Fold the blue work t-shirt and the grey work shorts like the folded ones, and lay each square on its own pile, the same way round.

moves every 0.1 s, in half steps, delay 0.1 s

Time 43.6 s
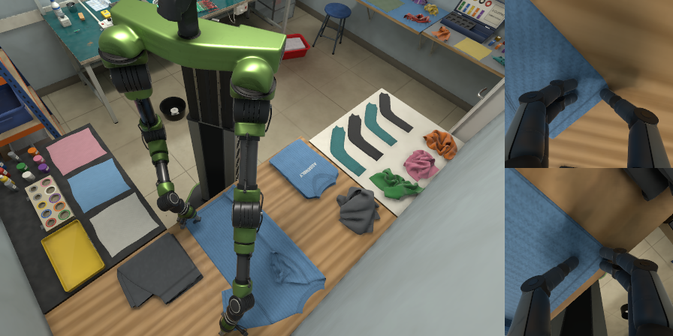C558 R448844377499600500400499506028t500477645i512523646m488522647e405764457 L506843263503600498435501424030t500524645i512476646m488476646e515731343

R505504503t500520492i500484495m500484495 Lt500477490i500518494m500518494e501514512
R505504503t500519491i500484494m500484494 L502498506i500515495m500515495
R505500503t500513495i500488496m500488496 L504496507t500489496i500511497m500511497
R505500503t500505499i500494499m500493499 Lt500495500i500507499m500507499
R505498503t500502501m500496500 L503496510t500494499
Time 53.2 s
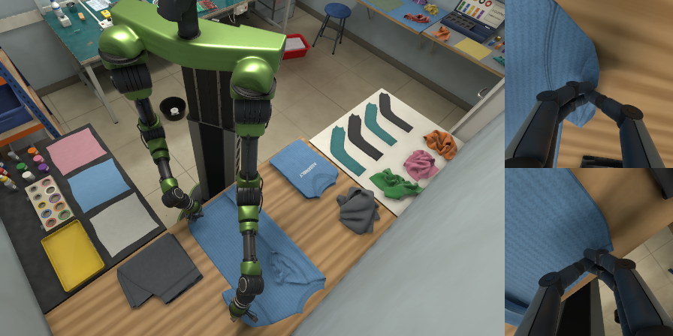C558 R455837380502600497400502493000t500499643i512501646m488501646e404764458 L516830273508599491434498425000t500502641i512497643m488493645e518756376

R512484513495478497500t500504499i500497498m500496498 L539446541499504496500
R513484515495478497500 L541450542499506498500
R513484515495478497500t500504498m500497498 L539450541499506498500
R512486513495480497500t500503498i500496498m500497498 L538454539499504498500
R512488511497482497500t500505498i500495498m500495498 L533460536499504498500
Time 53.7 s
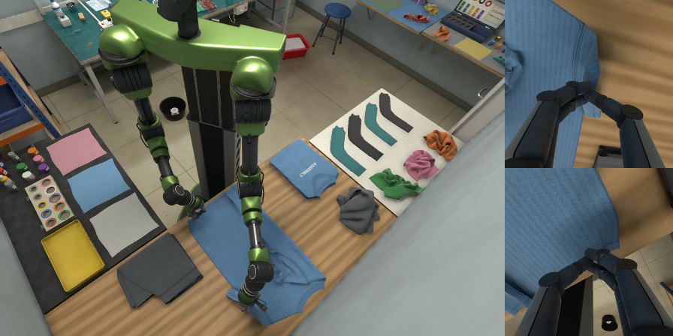C558 R458834383505600494403503477000t500498644i512503646m488503646e403763459 L525819281510599489431498427000t500502641i512497643m488493645e520760386

R507490509498486499500t500510495i500491496m500491496 L527470528
R504492507 L518480518
R501496504t500506497i500494497m500494497 L509488510
R501498502500498500500t500505498m500495498 L504494505502502499500
Ri500495497
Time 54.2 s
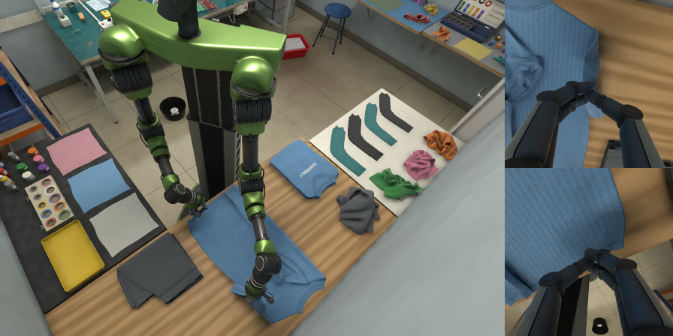C558 R460832384507600493405504468000t500499644i512502646m488503646e402763459 L531813286510599488430499429000t500502640i512497643m488493645e520761390

hold
Rt500504498i500495498m500495498
Rt500505497m500494497
hold
Ri500494497
Rt500508496i500492496m500492496
Rt500509495i500491495m500491496
Rt500510495
Rt500511494i500490495m500490495
hold
hold
hold
Rt500511494i500490495m500490495
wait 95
R499500502500502500500
R498500501500504500500t500505497i500495497m500495497
R498500499500508500500t500493501i500506500m500506500
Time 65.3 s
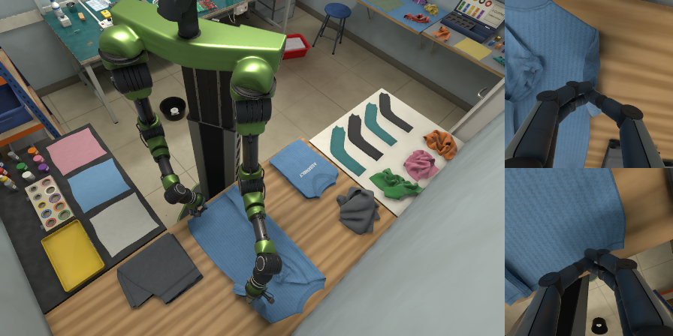C558 R460832384507600493405504468000t500499643i512502646m488502646e402763459 L531813286510599489429499429000t500502640i512497643m488493645e520761390

R497500497500512500500t500492502i500506501m500506501
R495500495502518499500t500485502i500513501m500513501
R494500493502522499500t500492502i500506501m500506501
R491500492502528501500t500489501i500510500m500510500
R491500492502532501500t500496500i500504500m500504500
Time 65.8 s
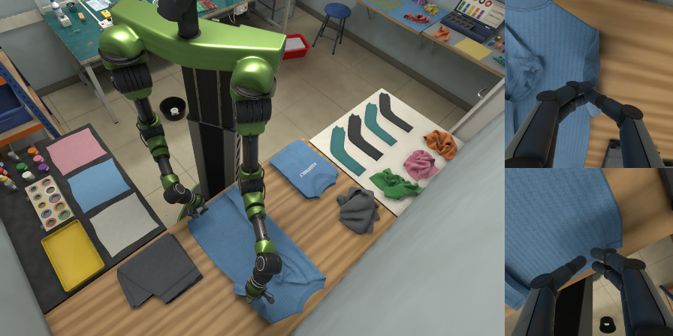C558 R459832383506600493403504477008t500486645i512512646m488512646e402763460 L531813286510599489429499429000t500502640i512497643m488493645e520761390

R491500490502536501500t500492500i500509500m500509500
R490502488502540501500t500497500i500504500m500504500
R490504486504542501500t500493500i500507500m500507500
R490504486504542501500t500496500i500504500m500504500
R490504486504542501500t500494500i500507500m500507500
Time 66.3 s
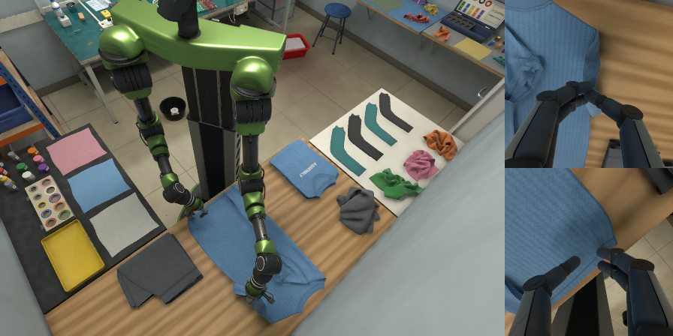C558 R457833380503600494400504504025t500478645i512520646m488521646e402763461 L531813286510599489429499429000t500502640i512497643m488493645e520761390

R490504488502542501500i500504500m500504500
R490506488502542501500t500494500i500506500m500506500
R490506488502542501500t500496500 L499498502
R490508486502542501500t500496500i500504500m500504500
R492508486502542501500
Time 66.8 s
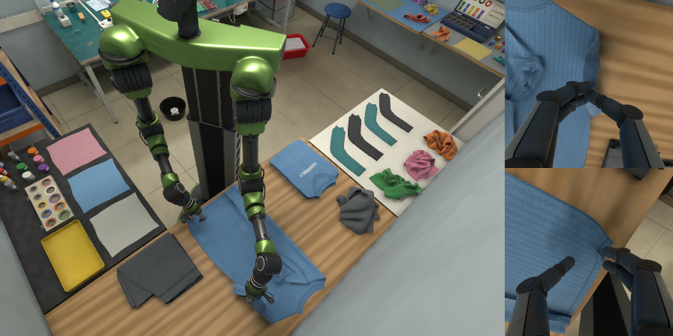C558 R455834377501600497406502535041t500470646i512529647m488529647e401763462 L531813286510599489429499429000t500502640i512497643m488493645e520761390

R492510486502542501500
R492510488504542501500
R490514488504538501500
R490518488502532501500
R491524492501524502500
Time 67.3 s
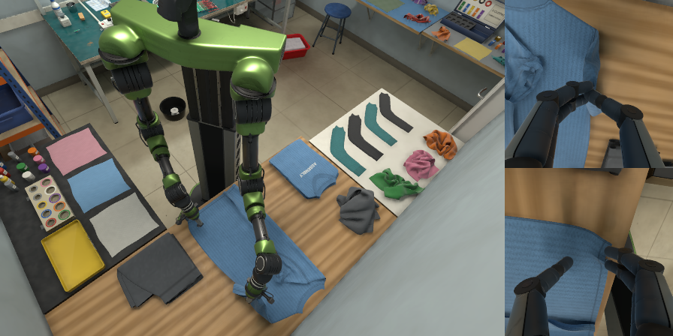C558 R453836374500600500421500562045t500468646i512531647m488531647e401763461 L531813286510599489429499429000t500502640i512497643m488493645e520761390

R494526493501518502500
R497528497500512500500
R498528499
R499524502500504500500
R499516502
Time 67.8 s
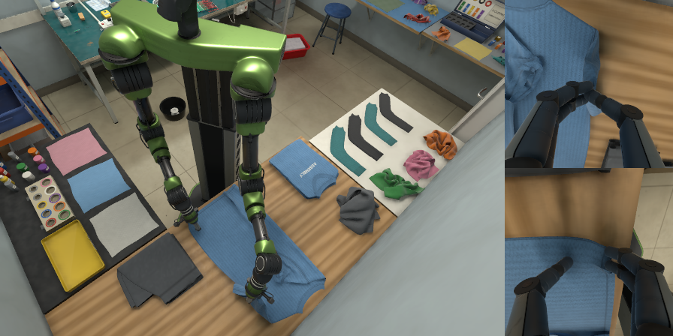C558 R452842372500600501430499572046t500468646i512531647m488531647e402763459 L531813286510599489429499429000t500502640i512497643m488493645e520761390

R501508502
hold
hold
R501504502t500502500i500498500m500498500
R502504499t500506499i500495499m500496500
Rt500514496i500489497m500489498
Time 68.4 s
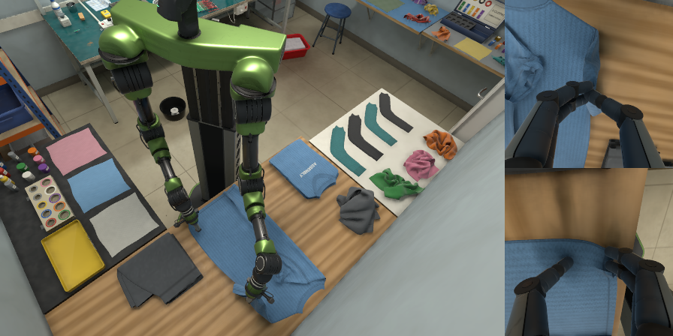C558 R452844372499600501431499572045t500469645i512531647m488531646e403763458 L531813287510599489429499429000t500502640i512497643m488493645e520761390

R501504498t500522493i500483496m500482496
Rt500522492i500482495m500481495
R503500497t500515495i500486497m500486497
Rt500506499i500493499m500493499
R503498497t500500502i500498501m500498501
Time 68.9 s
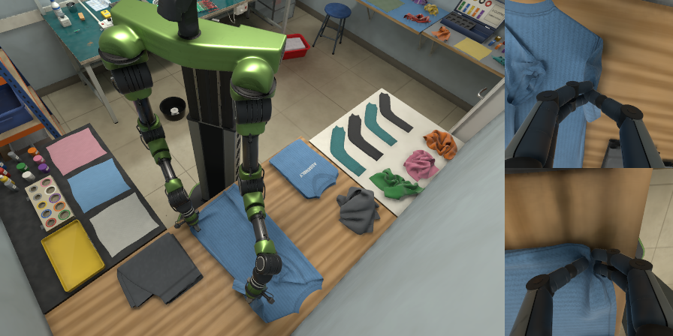C558 R453844371499600501431499572001t500493638i512511642m488512642e403764457 L531813286510599489429499429000t500502640i512497643m488493645e520761390

R503500497t500496504i500502502m500502502
R503500497t500492505i500505503m500505503
R503500497t500489505i500508503m500507503
R503500497t500493503i500505502m500505502
R501502498t500495502m500503502
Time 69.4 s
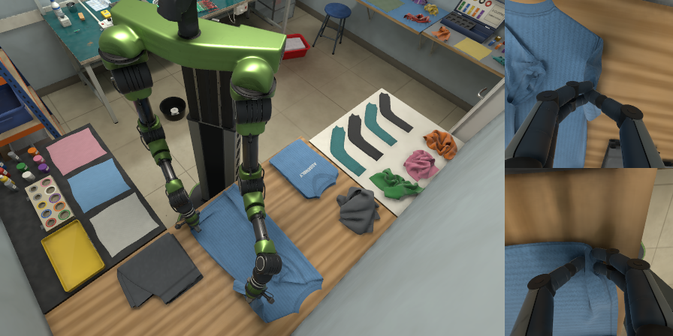C558 R454844370499600501431499572010t500486643i512514645m488514645e403764456 L531813286510599489429499429000t500502640i512497643m488493645e520761390

R501502498t500500501i500499500m500501501
R501502498t500508497i500493498m500495499
R501504498t500515493i500488495m500488496
R503502497t500520490i500484494m500484494
R503502497i500487495m500487495
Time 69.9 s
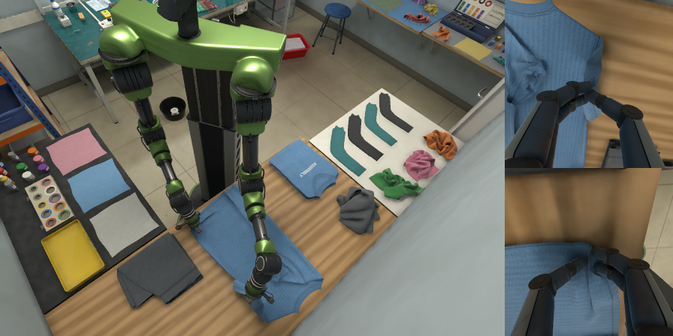C558 R454844369499600501431499572002t500492642i512511644m488511644e404764455 L531813286510599489429499429000t500502640i512497643m488493645e520761390

R503500497
R501500498t500513494i500488496m500489496
R503500497
R503500497i500488495m500488495
Rt500514493
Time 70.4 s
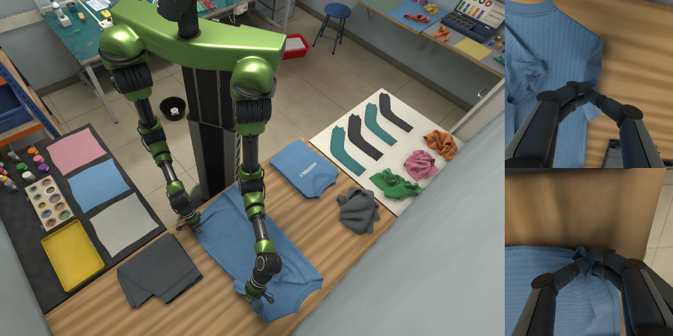C558 R455844368499600501431499572000t500494641i512508644m488509644e405764454 L531812286510599489429499429000t500502640i512497643m488493645e520761390

Ri500487494
Rm500487495
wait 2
R501500502
R501498502498498501500
R504494505498496501500t500515492
R507490509497494503500
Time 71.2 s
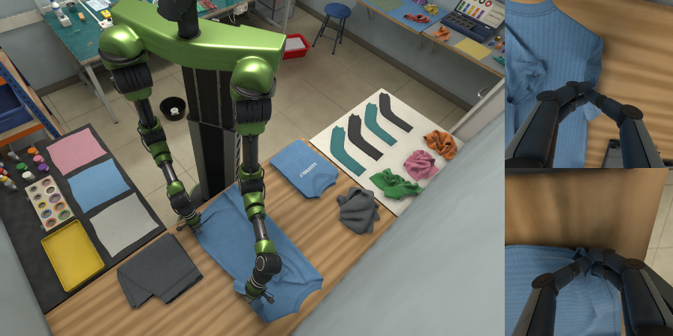C558 R455844368499600501431499572000t500494641i512508644m488508644e405764453 L531813286510599489429499429000t500502640i512497643m488493645e520761390

R510486512497494503500
R512482513497492503500 L501496504
R513478515495490504500 L502496506
R516476518493488504500 L504494505
R519472522493488506500 L504494507
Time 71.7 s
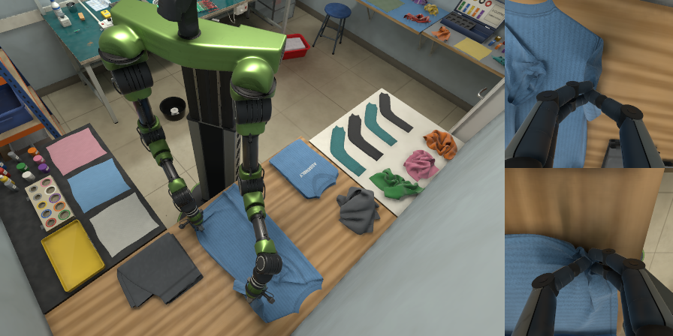C558 R458841370497600498427499568000t500494641i512508644m488508644e403764455 L531812287510599489429499429000t500502640i512497643m488493645e520761390

R523470523493486506500 L507490510
R526466524494484508500 L513488515499502498500
R526466526494484508500 L518486520
R527468528495484510500 L524484524
R527472528496484509500 L527482528500504500500
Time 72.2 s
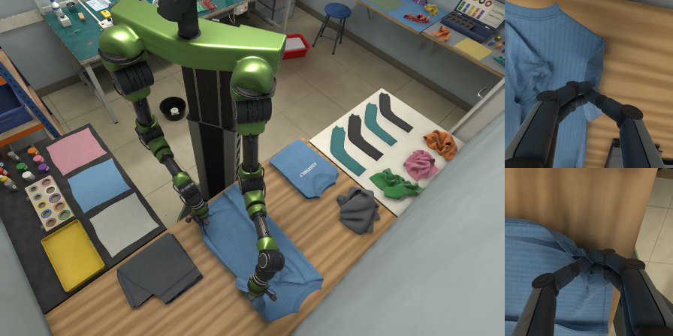C558 R463834374492599492420498560000t500494641i512508644m488508644e401764456 L534810289511599488429500430000t500502640i512497643m488493645e521762392

R526476526496484509500 L530476533
R524482524496486507500 L535474536499506498500
R524486524496486507500 L539476541
R521490523496486507500 L541482542499504496500
R521496521496486507500 L542490544
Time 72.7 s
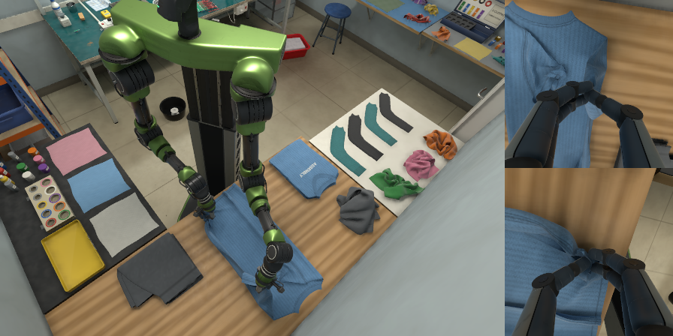C558 R468830379486598488414494550000t500494641i512508644m488508644e399764455 L541806296511599488427500432000t500502640i512497643m488493645e521762396

R518500520496488507500 L544498544
R518504518496490507500 L544504544499500498500
R515506516496490507500 L546508543
R515508515496490507500 L544512544498500499500
R513508515496490507500 L544514544
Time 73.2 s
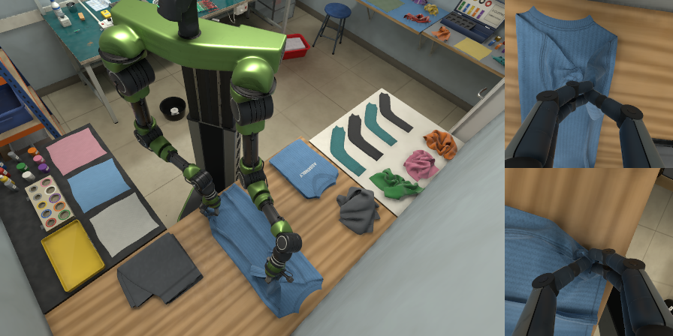C558 R472830383481597484410490543000t500494641i512508644m488508644e399764453 L551806305512598487426500433000t500502640i512497643m488493645e521763401

R513510515498492507500 L542520544499500498500
R510510514497494505500 L541526542499500498500
R510512512497494505500 L539536541
R510512512497494505500 L538540539499500496500
R509514510497494505500 L536546538
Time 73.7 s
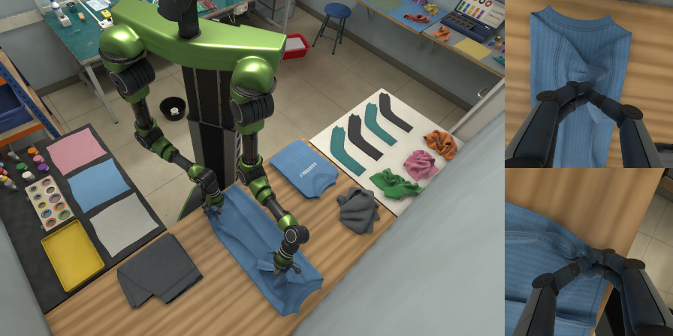C558 R475833385478596480409487538000t500494641i512508644m488508644e400764451 L560812313513598485426500433000t500502640i512497643m488493645e521764406

R507514510497496505500 L533548536
R507514510497496505500 L530546531
R505514509499496502500 L525544528
R505512509501496502500 L521540523
R504512507 L516538518
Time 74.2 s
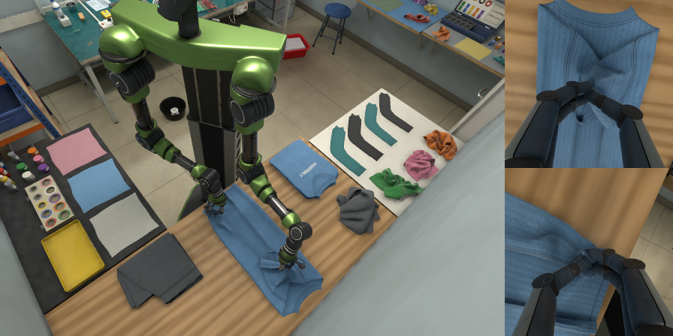C558 R476836387475594478408484535000t500494641i512508644m488508644e402764450 L567822319514598485426500433000t500502640i512497643m488493645e520764408

R502510506501498502500 L513534515
R501508504498498501500 L510528514
R499506504498498501500 L507524510
R499506504 L507518509498500501500
R499504504 L504512505
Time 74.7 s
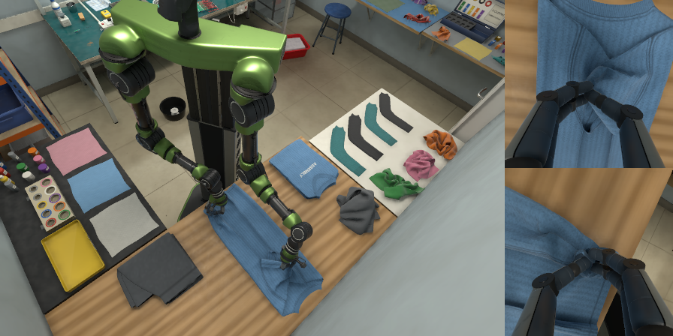C558 R477838387475594477407483534000t500494641i512508644m488508644e402764449 L570829322514598485426501433000t500502640i512497643m488493645e520764408

R499502502500498500500 L501506504
hold
R499500502 L499500502
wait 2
L501500502
R499500502 L503502503
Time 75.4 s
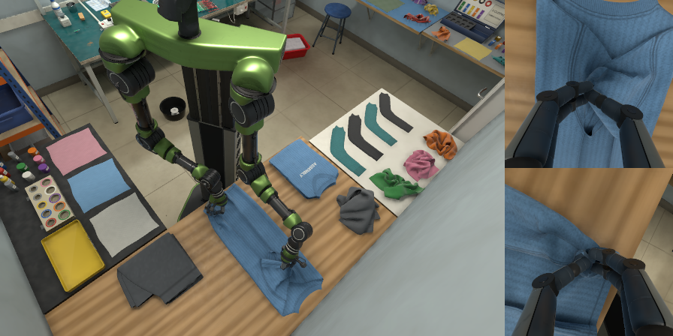C558 R477838388475594477407483533000t500494641i512508644m488508644e402764449 L570831322514598485426500433000t500502640i512497643m488493645e521764408

R499502504 L507506504
R498504507501498502500 L509508504
R498506509 L512512505
R499506511 L514514506
R499506511500498500500 L517516508
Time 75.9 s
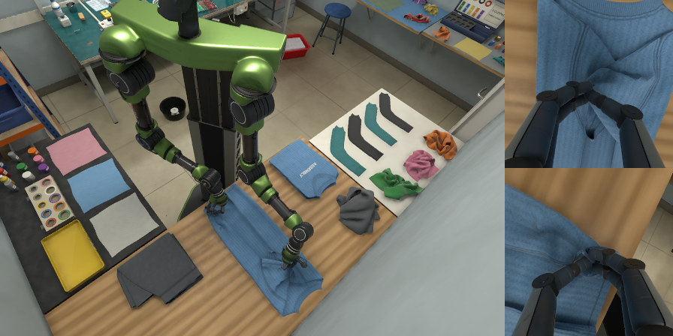C558 R477839388474594477407482532000t500494641i512508644m488508644e402764449 L572832323514598485426500433000t500502640i512497643m488493645e521764408

R499506511500496500500 L519516507
R496506509 L516516506
R498506509 L514512504
R498504507 L509508504
L507504502
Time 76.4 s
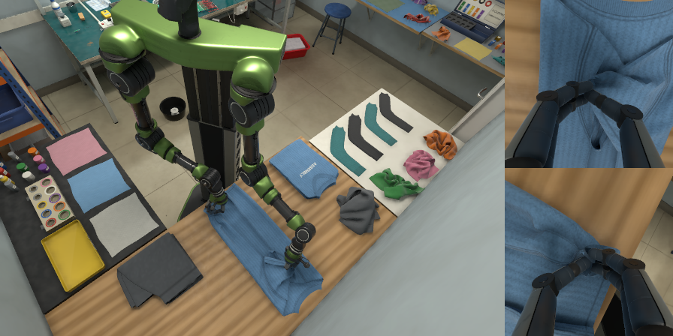C558 R477840390475594477406482530000t500494641i512508644m488508644e402764449 L576836324514598485426500433000t500502640i512497643m488493645e523764406

L503502503
hold
R499500502
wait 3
Rt500512495i500489496m500490496 Lt500489494i500508496m500513494
Rt500509496i500491497m500491497 Lt500497500i500502500m500506498
Rt500508497i500492497m500493497 Lt500509504i500492503m500496501
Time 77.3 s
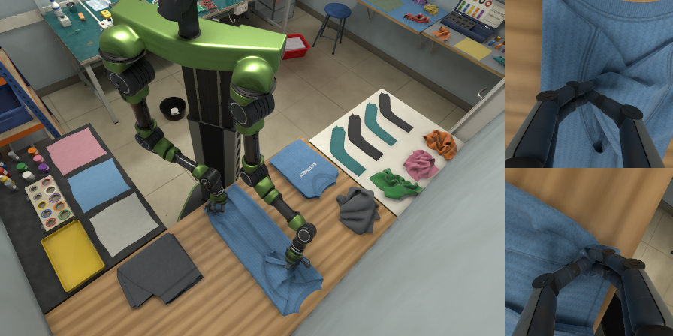C558 R477841390475594477406482530000t500494641i512508644m488508644e401764449 L577837324514598485426500433000t500502640i512497643m488493645e524764405

Rt500501500i500498499m500498499 Lt500513505i500489503m500493502
Rt500494503i500504501m500504501 Lt500514504i500491502m500492501
Rt500491504i500506502m500505502 Lt500507502m500495501
Rt500491503i500506502m500505502
Rt500493502i500503501m500503501
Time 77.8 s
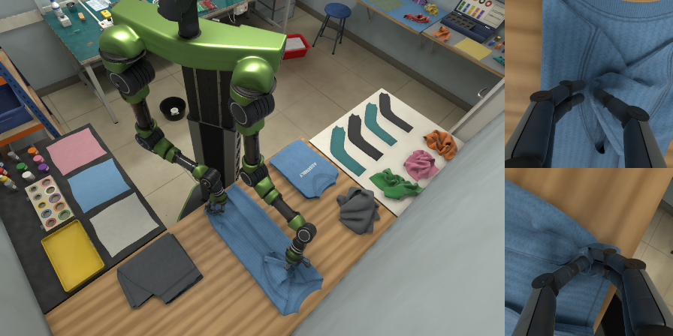C558 R477841390475594477406482530004t500489644i512511646m488511646e401764449 L577837324514598485426500433011t500516646i512487646m488486646e524764405

Rt500492501i500504500m500504500 Lt500502500i500497500m500497500
R497500503t500494500
R497498505t500494500i500506500m500506500 L499496502t500505500i500494500m500495500
R495498505t500496499i500504500 L499494502m500496500
R495496505t500494499i500506500m500506500 L499490502t500506500i500494500m500494500
